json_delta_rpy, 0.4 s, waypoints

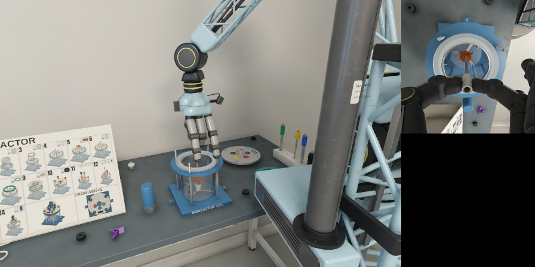R 359 364 204, -3 -1 -100, -98 -17 4, 9, tips 0 -19 157, 30 95 177, 0 13 159, -30 94 176. Base. Camera -378 473 535, 92 -15 -37, -18 -98 -4

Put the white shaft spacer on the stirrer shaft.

{"arm": {"position": {"x": 0.1, "y": 0.2, "z": -5.2}, "rotation": {"roll": 0.0, "pitch": -0.1, "yaw": 0.0}, "grip": 0.00, "thumb": {"thumb_x": 0.0, "thumb_y": 4.1, "thumb_z": -1.7}, "index": {"index_x": 0.0, "index_y": -0.1, "index_z": 0.1}, "middle": {"middle_x": 0.0, "middle_y": -7.0, "middle_z": -3.3}, "ring": {"ring_x": 0.0, "ring_y": 0.1, "ring_z": -0.1}}}
